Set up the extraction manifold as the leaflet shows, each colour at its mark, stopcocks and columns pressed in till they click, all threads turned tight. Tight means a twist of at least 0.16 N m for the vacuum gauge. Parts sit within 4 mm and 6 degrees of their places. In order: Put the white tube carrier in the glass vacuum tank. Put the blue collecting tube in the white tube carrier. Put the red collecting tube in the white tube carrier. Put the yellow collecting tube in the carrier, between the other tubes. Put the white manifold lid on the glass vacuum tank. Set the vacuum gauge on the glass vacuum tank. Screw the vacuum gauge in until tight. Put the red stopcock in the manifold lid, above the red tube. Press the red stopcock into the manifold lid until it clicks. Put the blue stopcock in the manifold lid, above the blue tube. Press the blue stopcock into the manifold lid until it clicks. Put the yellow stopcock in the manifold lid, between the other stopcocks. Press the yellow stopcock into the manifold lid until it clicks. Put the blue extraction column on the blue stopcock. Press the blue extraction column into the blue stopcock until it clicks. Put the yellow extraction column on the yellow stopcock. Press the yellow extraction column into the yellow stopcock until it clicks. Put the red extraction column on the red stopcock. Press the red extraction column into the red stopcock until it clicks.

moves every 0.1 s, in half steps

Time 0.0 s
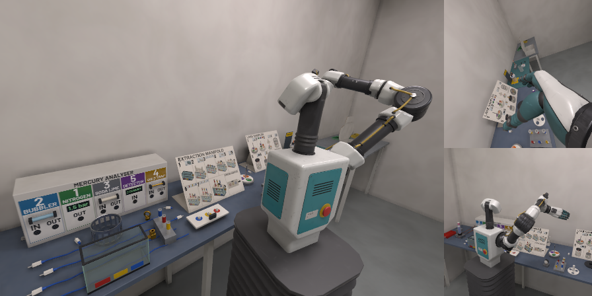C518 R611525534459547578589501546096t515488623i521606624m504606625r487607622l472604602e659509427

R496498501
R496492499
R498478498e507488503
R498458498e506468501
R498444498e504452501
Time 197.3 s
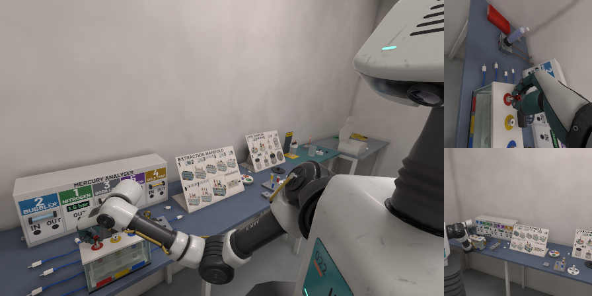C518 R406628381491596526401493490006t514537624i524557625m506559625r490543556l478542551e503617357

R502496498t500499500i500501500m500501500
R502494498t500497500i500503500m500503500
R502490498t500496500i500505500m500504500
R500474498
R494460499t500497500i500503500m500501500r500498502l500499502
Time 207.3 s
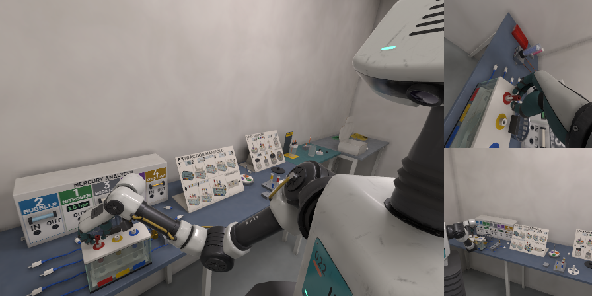C518 R406628381485594531411500455013t515533624i524561625m506560625r490540566l479539559e504615364

Rt500503500i500497500m500496500
Rt500503500i500497500m500496500
Rt500499500i500496500m500498500
Rt500501500i500501500m500499500
Rt500506499i499499500m500498499r500500499
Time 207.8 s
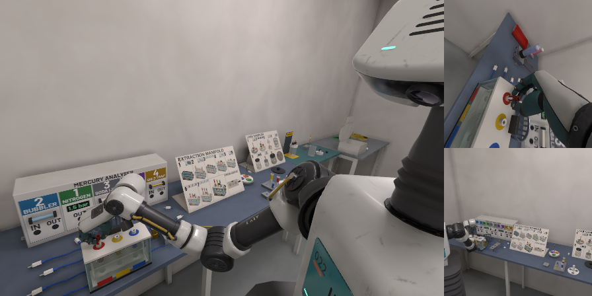C518 R406628381485594531411500455009t515533624i524558625m506557625r490540566l479539559e504615364

Rt501511497i499498499m500496498r500500497l500500497
Ri499496499
Rt500509497i499494498m500494498r500500497l501500497
Rr500500497l501501498
Rr500500497l501501498
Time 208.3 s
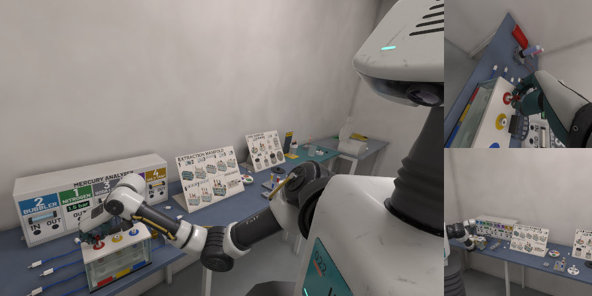C518 R406628381485594531411500455006t516536624i523559625m507556625r490540562l479540556e504615364

Rt500509497r500500497l500500498
Rt500510497r500500497l500500498
Ri499494498l500500498
Rm499495497r499501498l500501498
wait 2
R504494497r500501499l500501499
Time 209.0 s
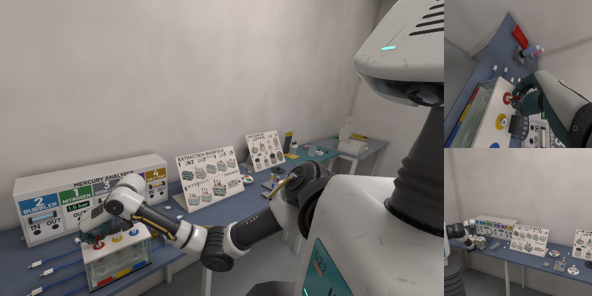C518 R406628381485594531411500455006t515536624i523559625m506555625r490541557l479541552e504615364

R504490499
hold
Rm500495498r500502499
hold
hold
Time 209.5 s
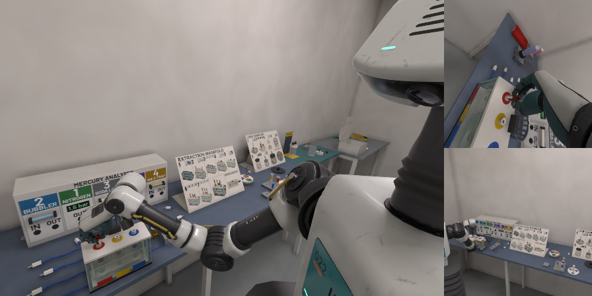C518 R407627382485594531411500455006t515536624i523559625m506556625r490543556l478542551e504615364

hold
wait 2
R502486498500506498500
R502476498499514496500
R497472496499524494500
R497476496499530492500
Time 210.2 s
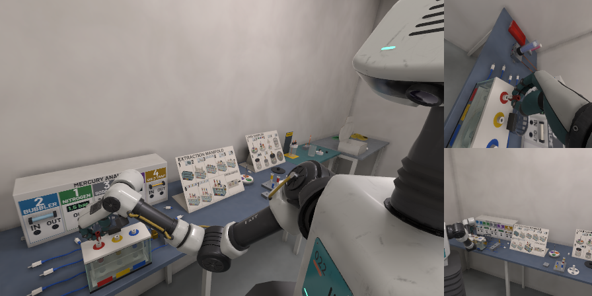C518 R407624382490594531407502464006t515536624i523559625m506556625r490543556l478542551e501614362

R499484494499522494500
hold
hold
R502496500
hold
